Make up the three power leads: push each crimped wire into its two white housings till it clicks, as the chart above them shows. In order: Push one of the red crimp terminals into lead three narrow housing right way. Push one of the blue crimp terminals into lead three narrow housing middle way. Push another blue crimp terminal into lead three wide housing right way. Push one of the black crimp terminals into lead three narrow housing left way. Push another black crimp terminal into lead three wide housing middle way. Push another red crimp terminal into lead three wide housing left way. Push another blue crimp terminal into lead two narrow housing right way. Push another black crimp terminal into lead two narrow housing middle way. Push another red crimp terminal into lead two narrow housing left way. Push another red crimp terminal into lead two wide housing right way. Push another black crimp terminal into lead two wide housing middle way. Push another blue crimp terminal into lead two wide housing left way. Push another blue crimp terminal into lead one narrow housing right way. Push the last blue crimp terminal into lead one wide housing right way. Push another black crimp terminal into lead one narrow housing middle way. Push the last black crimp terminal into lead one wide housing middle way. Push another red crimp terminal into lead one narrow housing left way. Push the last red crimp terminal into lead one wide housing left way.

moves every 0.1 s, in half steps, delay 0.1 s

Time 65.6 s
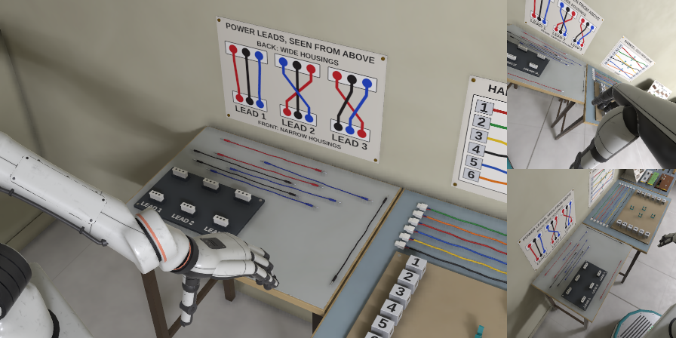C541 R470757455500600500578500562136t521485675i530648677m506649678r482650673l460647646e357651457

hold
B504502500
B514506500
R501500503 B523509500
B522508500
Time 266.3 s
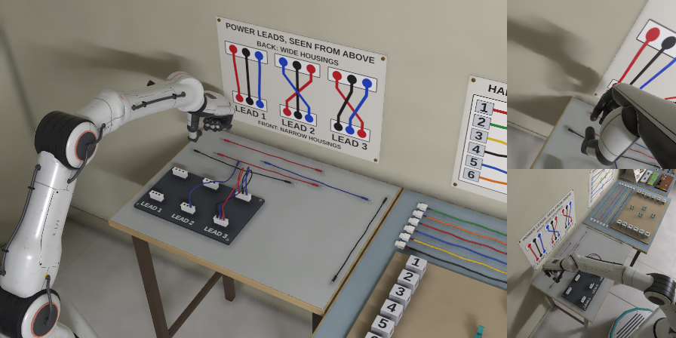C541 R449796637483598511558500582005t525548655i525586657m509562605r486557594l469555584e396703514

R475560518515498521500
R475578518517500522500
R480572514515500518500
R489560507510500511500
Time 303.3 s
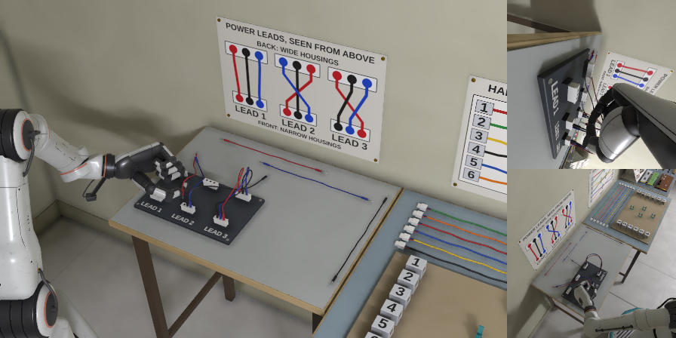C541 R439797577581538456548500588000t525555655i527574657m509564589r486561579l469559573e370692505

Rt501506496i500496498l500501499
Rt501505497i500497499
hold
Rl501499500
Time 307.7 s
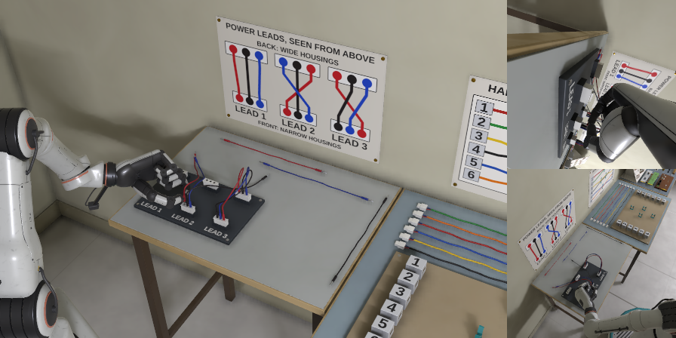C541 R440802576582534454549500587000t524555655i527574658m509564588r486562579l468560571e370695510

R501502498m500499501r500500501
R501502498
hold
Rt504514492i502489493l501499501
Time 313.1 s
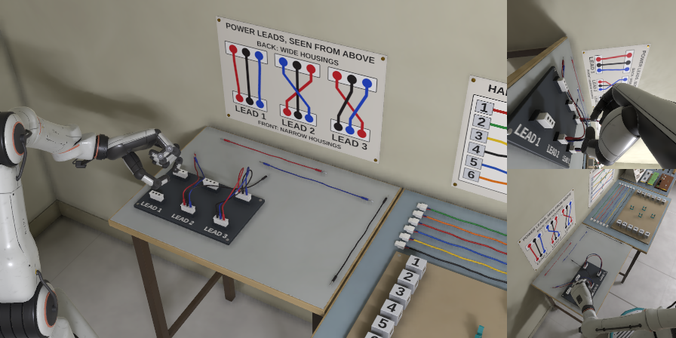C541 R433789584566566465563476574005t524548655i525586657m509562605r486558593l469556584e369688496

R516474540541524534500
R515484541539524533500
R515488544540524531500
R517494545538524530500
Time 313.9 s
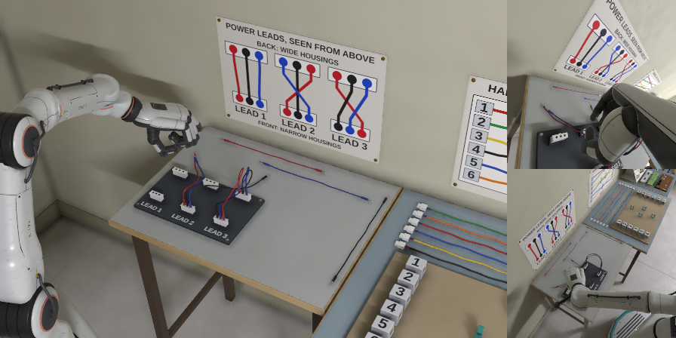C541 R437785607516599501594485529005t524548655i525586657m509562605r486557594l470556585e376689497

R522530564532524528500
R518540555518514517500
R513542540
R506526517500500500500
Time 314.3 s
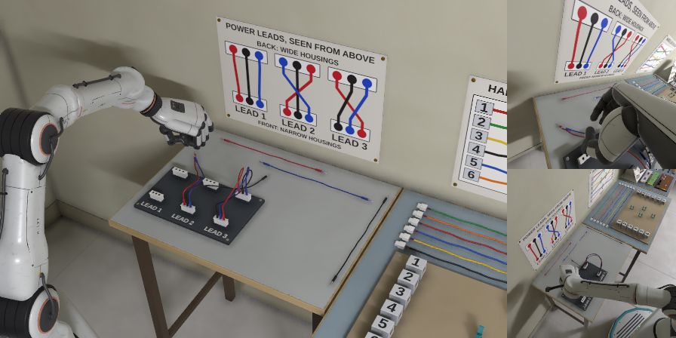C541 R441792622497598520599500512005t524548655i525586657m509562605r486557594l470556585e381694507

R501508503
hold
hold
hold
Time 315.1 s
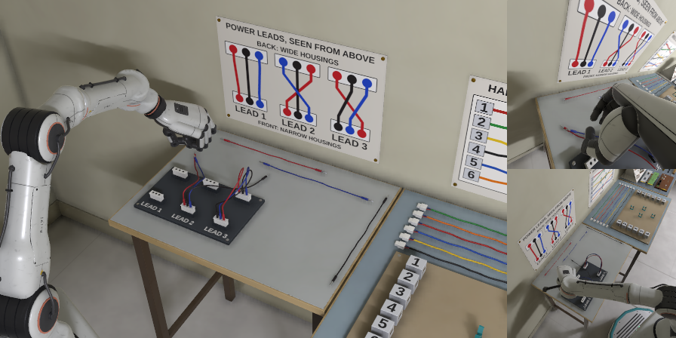C541 R442795625497598521599500512005t524548655i525586657m509562605r486557594l470556585e382697510

R509552512521486503500
R506552513526484504500
R504554509521488503500
R502554508513492501500
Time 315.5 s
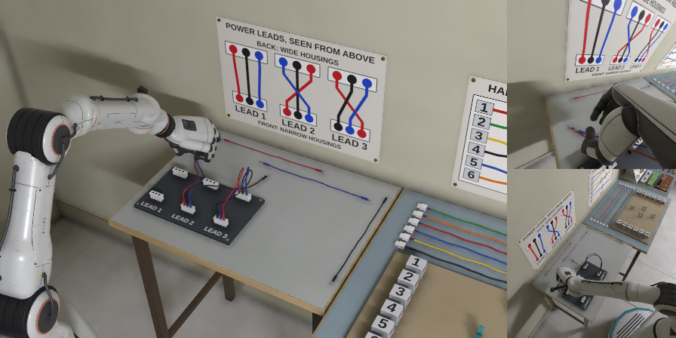C541 R443807629492594534597500523005t524548655i525586657m509562605r486557594l470556585e385697510

R502546504506496501500
R500532500
R499520497503500499500
R501512498
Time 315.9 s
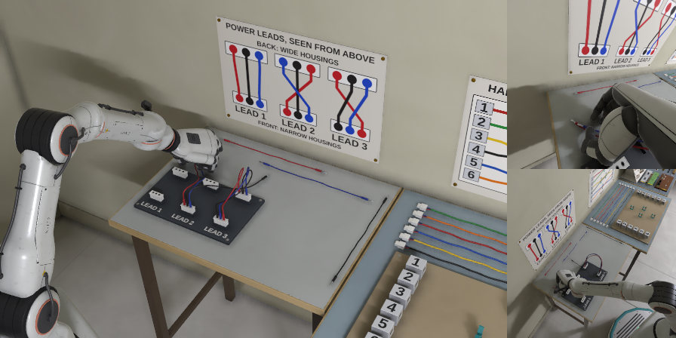C541 R443816630490592538597500525005t524548655i525586657m509562605r486557594l470556585e388700513

R511504497
R520500498
R523498500
R523498500
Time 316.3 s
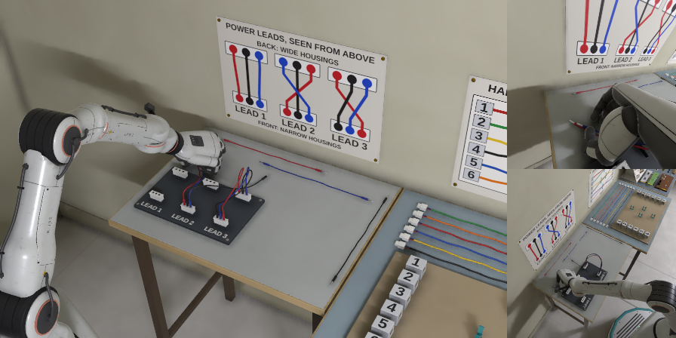C541 R446817630490592538597500525005t525547655i525586657m509562605r486557594l470556585e389701514

R523498500
R524498498t500501500
R525500497
R526500495
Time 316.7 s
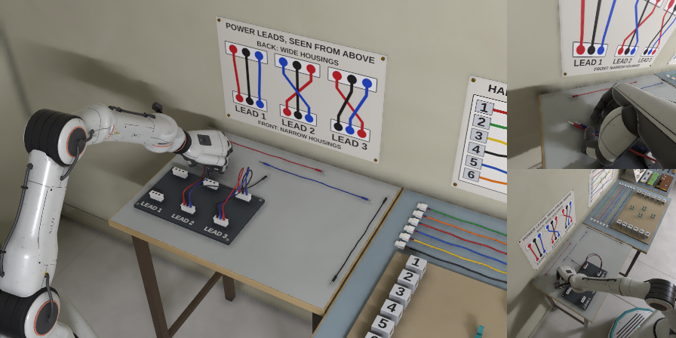C541 R451817631490592538597500525005t525547655i525586657m509562605r486557594l470556585e391702515

R526498492
R526500492t499501500
R527500493
R526498492
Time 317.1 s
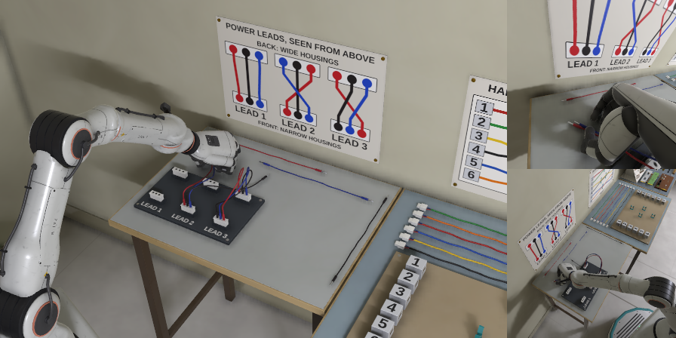C541 R457817630490592538597500526005t525548655i525586657m509562605r486557594l470556585e394703515

R516498493t498501500
R505500496
hold
hold
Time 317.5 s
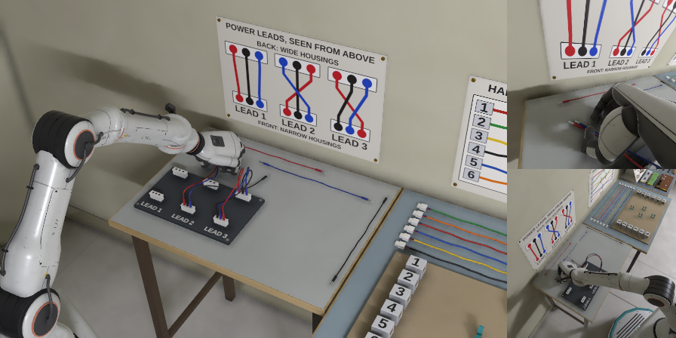C541 R459817629490592539597500525005t525548655i525586657m509562605r486557594l470556585e395703515

hold
hold
Rt498501500
hold
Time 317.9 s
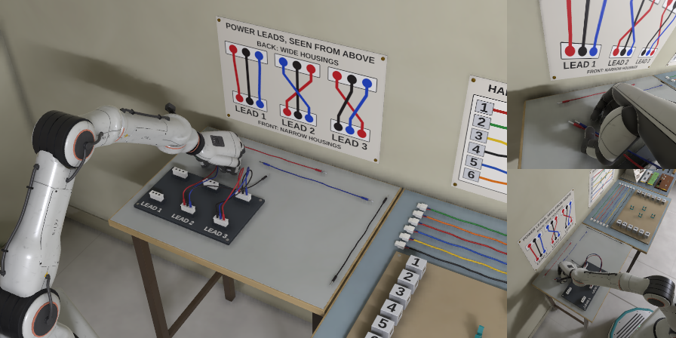C541 R459817629490592538597500525005t525548655i525586657m509562605r486557594l470556585e395703515

hold
hold
hold
hold
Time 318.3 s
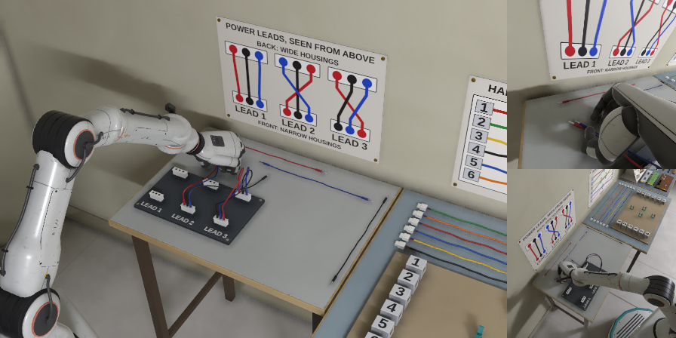C541 R459817629490592539597500525005t524548655i525586657m509562605r486557594l470556585e395703515

hold
hold
R496500495
R490500494
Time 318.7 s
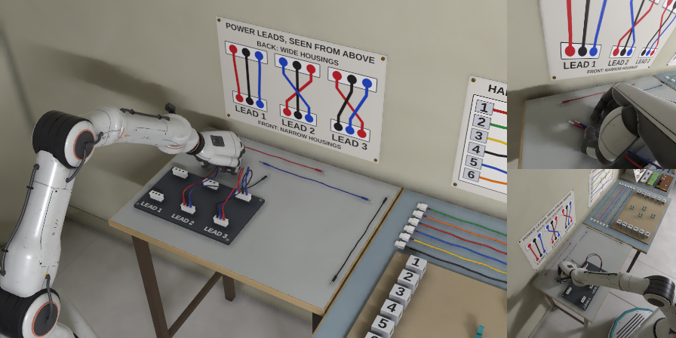C541 R459817629490592539597500525005t524548655i525586657m509562605r486557594l470556585e395703515

R485500493
R483498494t498498501
R486492496
R489484496t499497502
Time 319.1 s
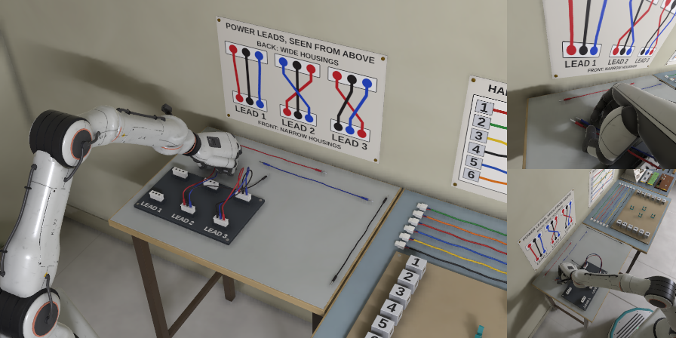C541 R457817628490592539597500525002t523550654i525586657m509562605r486557594l470556585e394702514

R492468498497498498500t500498501
R495452497492498498500t501499500
R494432494484498495500
R492422490475496495500
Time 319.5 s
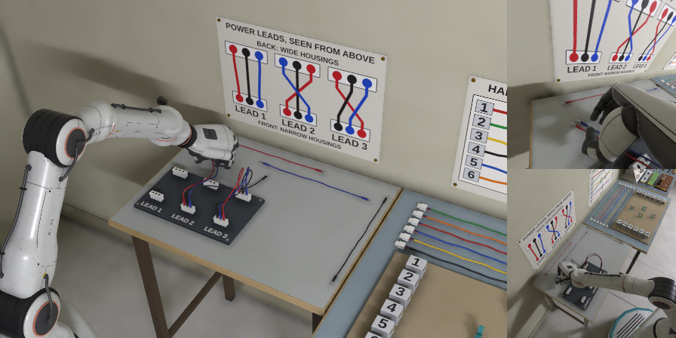C541 R455810628492593535597499526005t523547655i525586657m509562605r486557594l470556585e392700512

R491420492477494496500t501500500
R492434490483496497500
R497460493489498498500
hold
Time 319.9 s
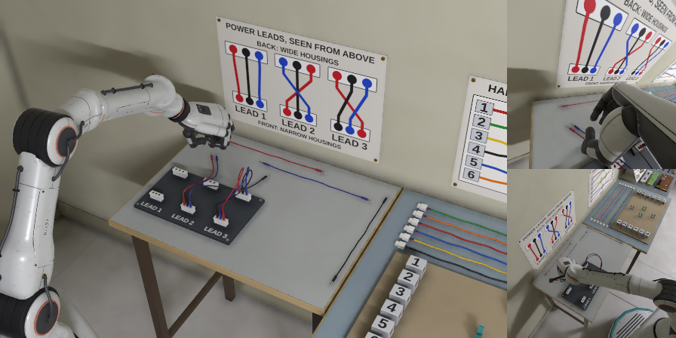C541 R454795625494598521596499528005t524547655i525586657m509562605r486557594l470556585e388697509

R501500498
hold
hold
hold
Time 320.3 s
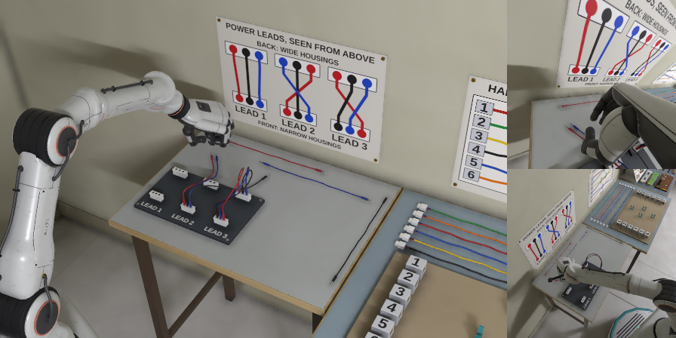C541 R454795625494598519596500529005t524547655i525586657m509562605r486557594l470556585e388697509

hold
R497516512508506502500
R496534530515512502500
R494550541520516502500
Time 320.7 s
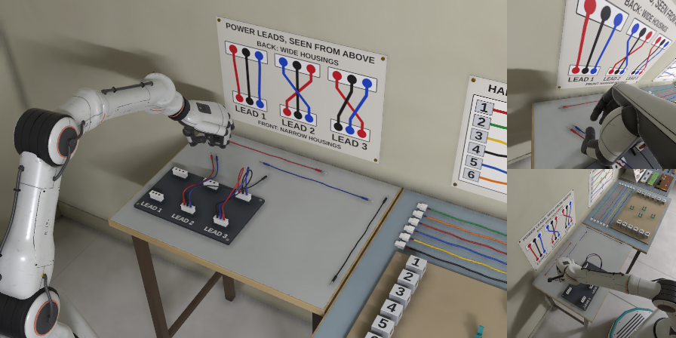C541 R454797628494597523597500526005t524547655i525586657m509562605r486557594l470556585e389698510

R493552543525518505500
R494558538521516503500
R496558530513510501500
R497548517
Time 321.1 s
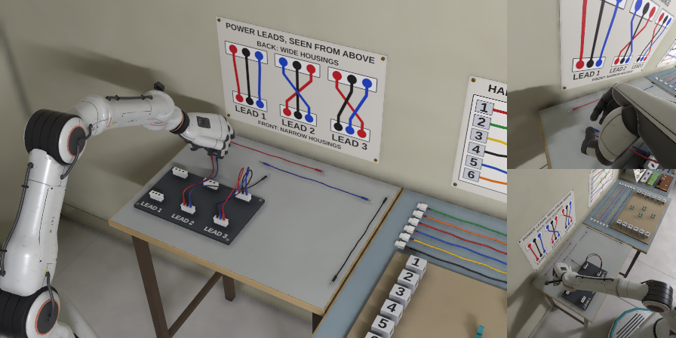C541 R453810638495593537599500514005t524547655i525586657m509562605r486557594l470556585e390704517

R500538504
R498522499
R497510498
R490502497
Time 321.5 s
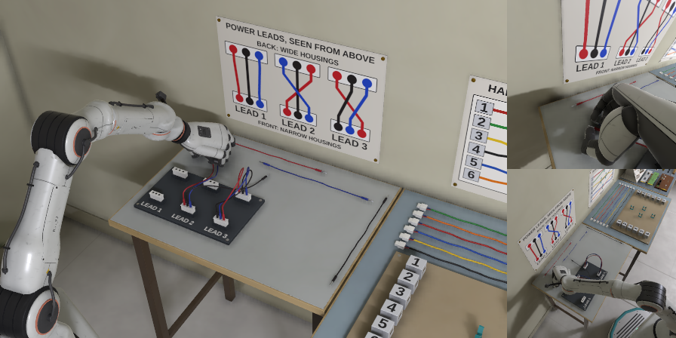C541 R452817639495592539599500514005t524547655i525586657m509562605r486557594l470556585e391708522

R483502494
R479498492
R479498492
R479498492
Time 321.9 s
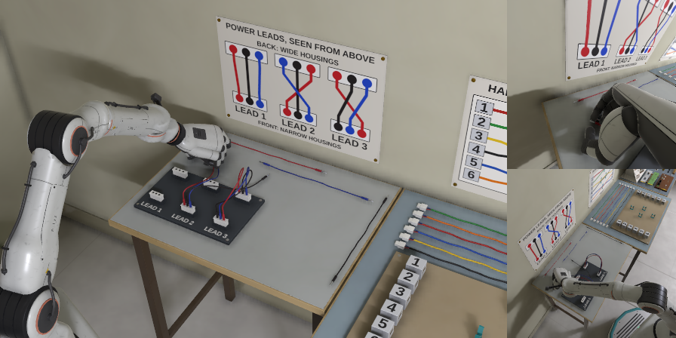C541 R449818639495592539599500514005t524548655i525586657m509562605r486557594l470556585e390707521

R478498494
R486498496
hold
hold
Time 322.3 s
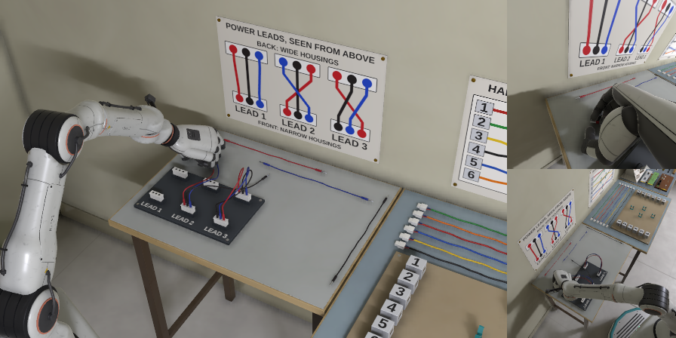C541 R445818638495592539599499513005t524548655i525586657m509562605r486557594l470556585e388706521

hold
hold
R499490497
R499482497
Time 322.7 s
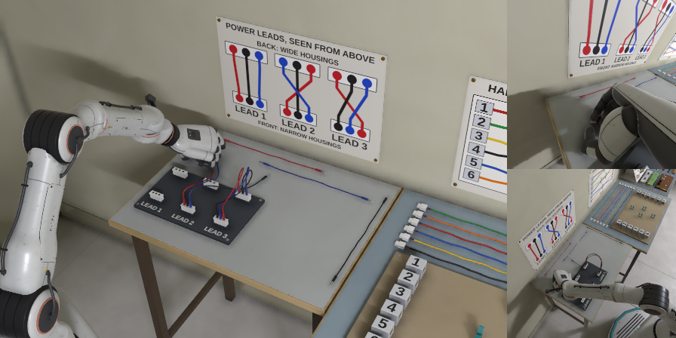C541 R445818638495592539599500514005t524548655i525586657m509562605r486557594l470556585e388706521

R500470496
R503460490498498499500
R506448478491494499500
R511442467485490498500
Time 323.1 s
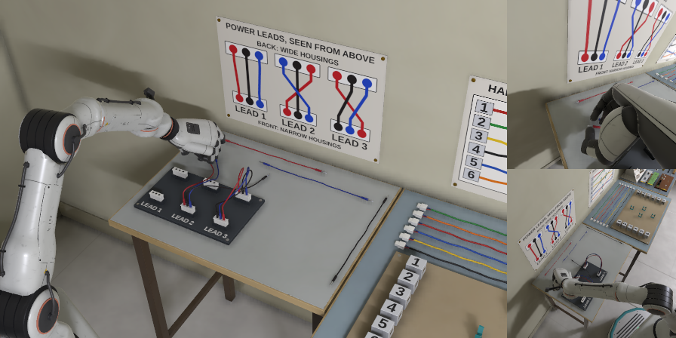C541 R446811636495593537599499515005t524548655i525586657m509562605r486557594l470556585e387703518

R515434455480486498500
R518434446479486497500
R518442446483490497500
R515458455489494498500
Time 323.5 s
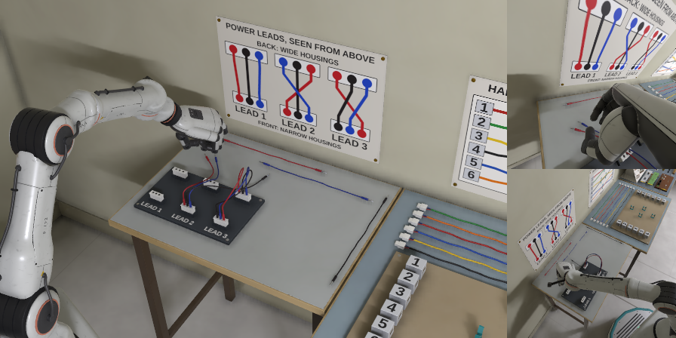C541 R449798626495597524597499523005t524548655i525586657m509562605r486557594l470556585e386697510

R508478475
R502492489
hold
hold
hold
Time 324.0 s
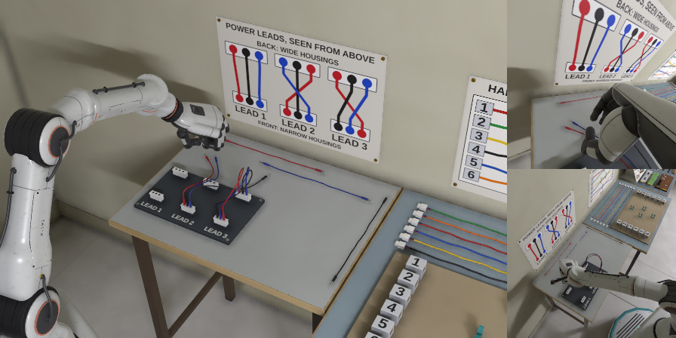C541 R451794621495598521597500525005t524548655i525586657m509562605r486557594l470556585e386695506

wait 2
R500522512508496502500
R500548528516494505500
R498564534521494508500
R497564533524494507500
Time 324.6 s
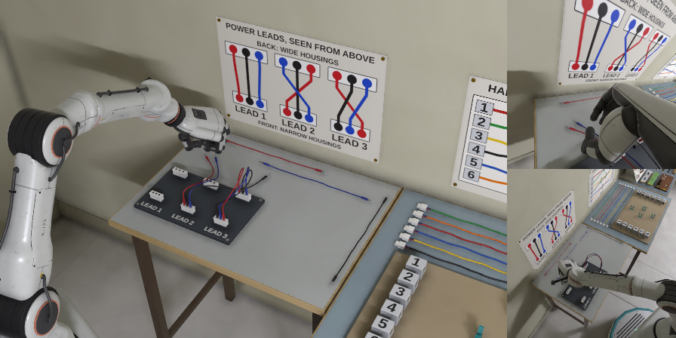C541 R451799625492596525596500528005t524548655i525586657m509562605r486557594l470556585e387696508

R498560527519494504500
R497554517511498502500
R498542508506500501500
R499532502
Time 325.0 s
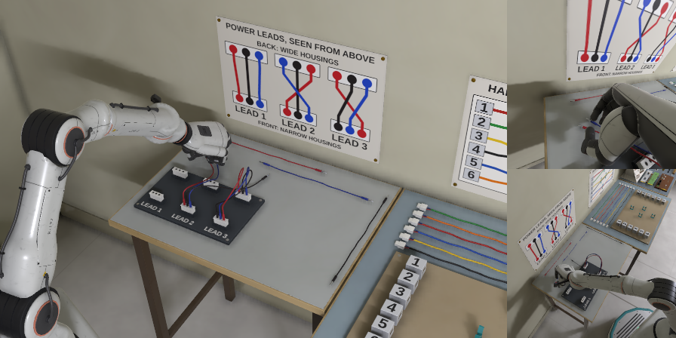C541 R450812632488592536595501531005t524548655i525586657m509562605r486557594l470556585e391701513

R501518498
R499510497
R499510497
hold
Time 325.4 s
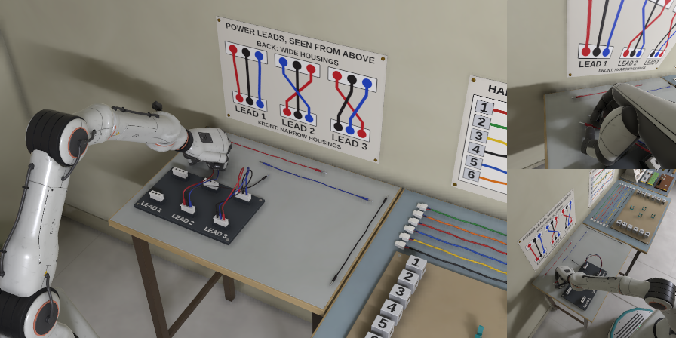C541 R450817633488592538595500531004t524548655i525585656m509562605r486557594l470556585e392702515

hold
hold
Ri499502502
Ri499503502
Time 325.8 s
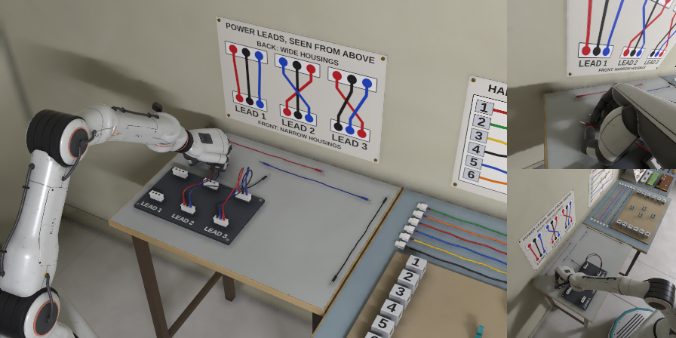C541 R450817633488592538595500531004t524548655i526584655m509562605r486557594l470556585e392703515

hold
Ri499503503
Ri499503503
Rt500505500i500498502
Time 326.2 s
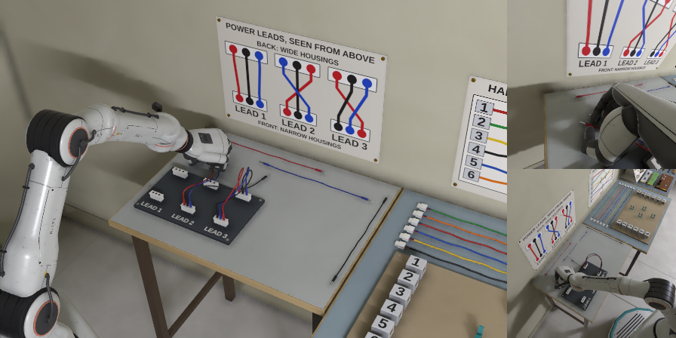C541 R450817633488592538595500531004t524548655i525585656m509562605r486557594l470556585e392703515

Ri501496501
R498504496t500505500i501495500
R498502496t500504500i500495500
Ri500495500
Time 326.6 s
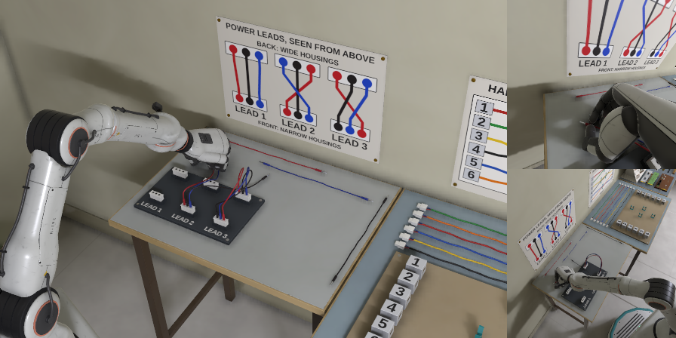C541 R450817633488592538595500531000t525553655i526580656m509562605r486557594l470556585e392703515

R499500497t500504499i500496500
Rt500504499i500496500
Rt500501499i500499500
Rt501504498i501496498m500500498r500500497l500500498
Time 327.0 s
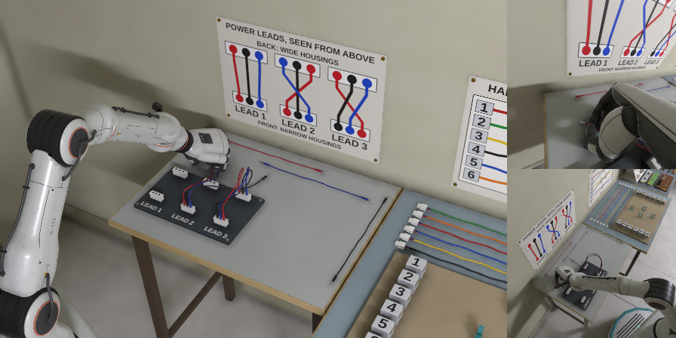C541 R450817633488592537595500531000t524555655i526576657m509562605r486557594l470556585e392703515

Rt501506496i501494496m500500495r500500496l501500496
Rt501507496i501493496r500500496
Rt501508496i501492496m500500495r500500496l501501496
Rm500500496r500500496l501501496
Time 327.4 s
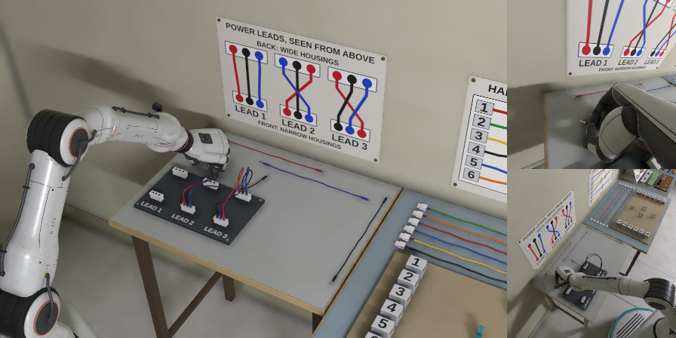C541 R450817632487592537595500531000t525555655i526575656m509562600r486557590l470556581e392703515

Rm500500496r500501496
Rm500500496r500501496l500501497
Rm500500496r500501496l500501497
R499492497t501510495i502492495m500500496r500501496l500501497
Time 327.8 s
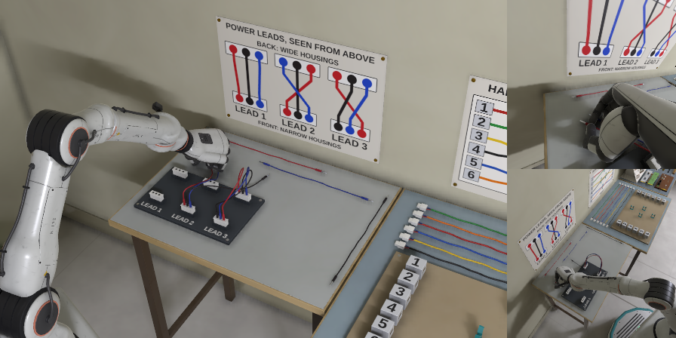C541 R450817632487592537595500531000t525555655i526575657m509562595r486558585l470557576e392703515

R498480496i502491495m500500496r500501496l500501497
R497464493t501507496i502493496m500501497r499501497
R497448489t500504498i500496498m500501497r499502498l500501498
R498432485495498497500m500502498l500501499
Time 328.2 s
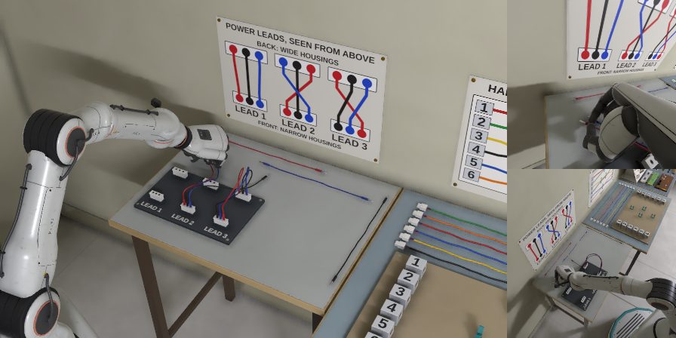C541 R449812632487592537595500531000t525556655i527575657m509563590r486559580l469559573e391701513

R493416480483496490500t500505497i500495497m500501499r500502499
R488406477473492484500t501506497i501494497
R486404473462488477500t501507496i501493496
R486412468454488475500t501508496
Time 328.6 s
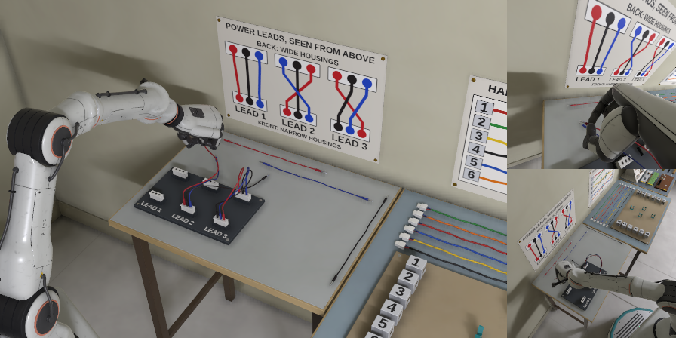C541 R448795627495597524594496535000t524555655i526575657m509564589r486560579l469560572e387696507

R486418468451488473500t501509496i502492495
R489428468451488473500i502491495
R493436465452488471500
R498442461452488471500
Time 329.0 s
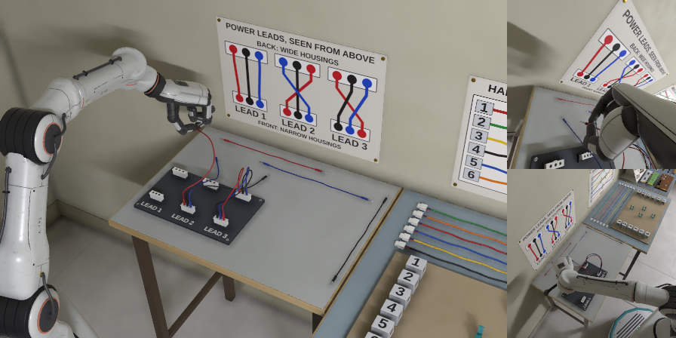C541 R447778618515598490589491546000t525556655i527575657m509564589r486560579l469560572e382695507

R502448457452488471500
R507454453452488471500
R513466447452488471500
R517490448452488471500
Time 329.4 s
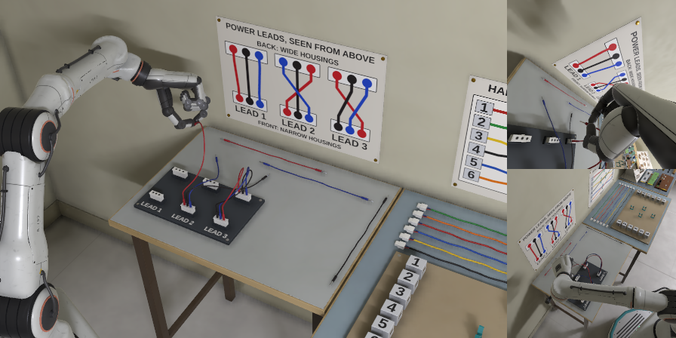C541 R449766607537584461582490557000t525556655i527575657m509564589r486560579l469560572e379696510

R518530457452488471500
R515570474452490471500
R513596489452490471500
R511604497457490474500
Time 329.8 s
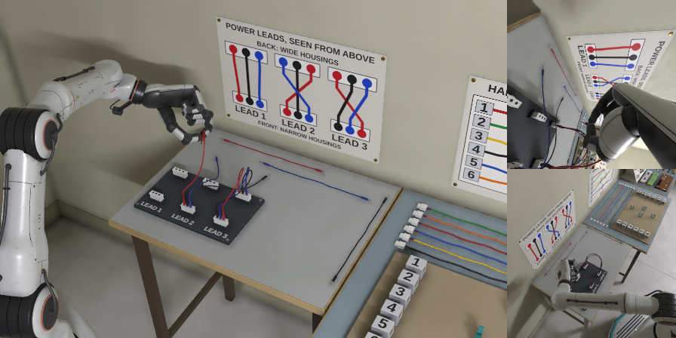C541 R454774598556557440575496566000t525556655i527575657m509564589r486560579l469560572e378699514

R509600496469492482500
R511584493485494491500
R511566490493498496500
R509544489
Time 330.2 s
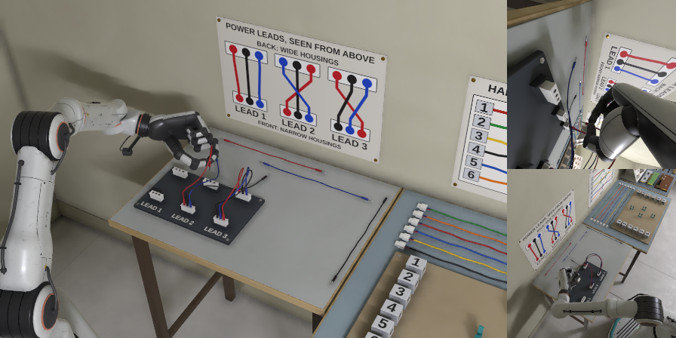C541 R457793598565537434571501570000t525556655i527575657m509564589r486560579l469560572e378710527

R504518493i501492495
R500502496502498501500t501507496
Rt501506497i501493496r499501499
Rt501504498i501496497
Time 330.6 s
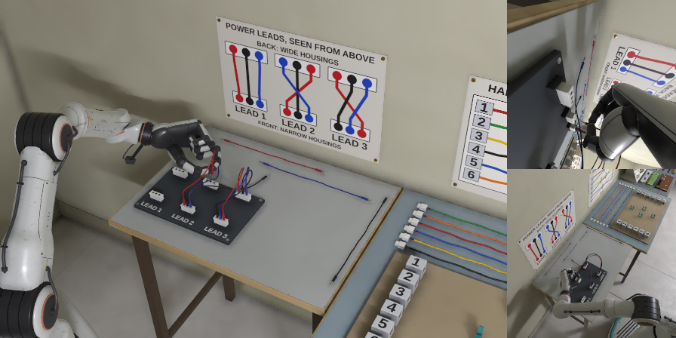C541 R458797597565537434571501571000t524556655i526575657m509564589r486561579l469560572e379712529

hold
hold
Ri501496498
hold
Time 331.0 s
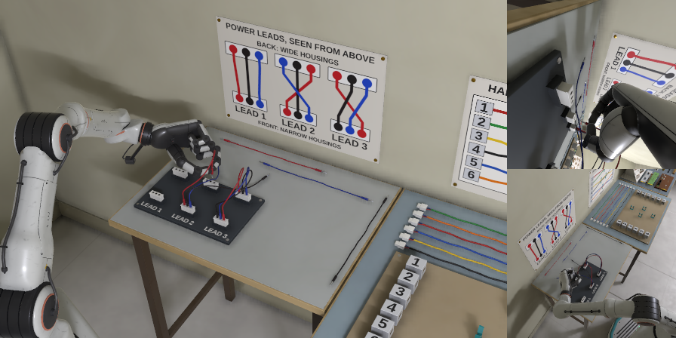C541 R458797597565537434571501571000t525556655i527576656m509564589r485561579l469560572e379711529

hold
R499500497
R501502494498500496500
R502506492
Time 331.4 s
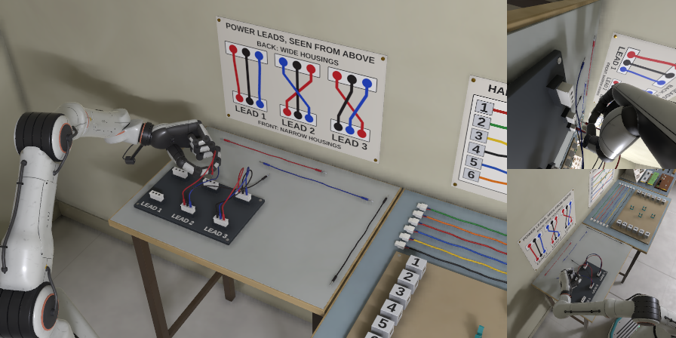C541 R458798597565537434571500571000t525556655i527576656m509564589r485561579l469560572e379712529

R501508491498500496500
R500506493
R500506496
R501504498
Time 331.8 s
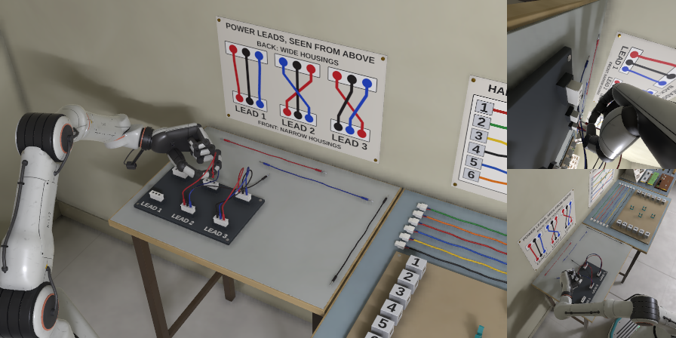C541 R458799595566534433571500571000t525556655i527576656m509564589r485561579l469560572e379713529

R501502498
R499500497
R499502497
R499502497
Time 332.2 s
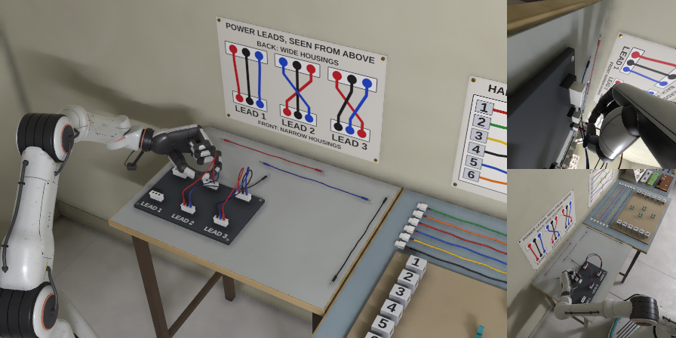C541 R458800595566534433571500571000t525556655i527576656m509564589r485561579l469560572e379713530

R501502498
R499504497
R499498497i501494497
Ri501495497
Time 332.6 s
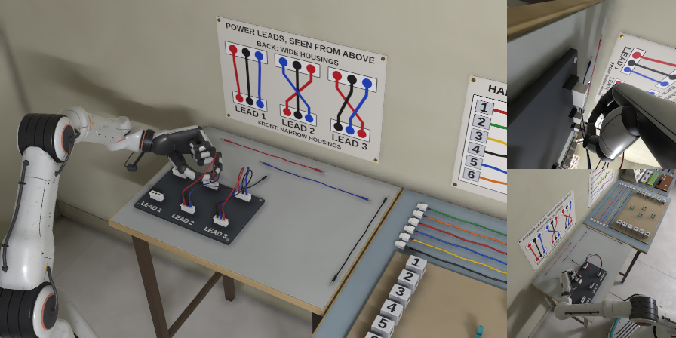C541 R458801595566534433571500571000t525556655i527576657m509564589r485561579l469560572e379714530

hold
hold
hold
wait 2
R502498497
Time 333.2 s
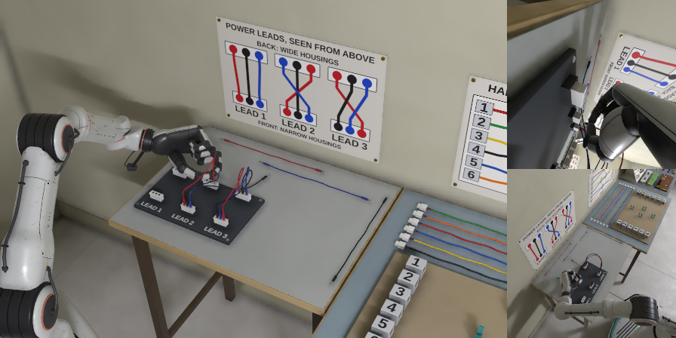C541 R458801595566534433571500571000t525556655i527575656m509564589r485561579l469560572e379713530

R505498496
R505498496
R503498495
R503500495
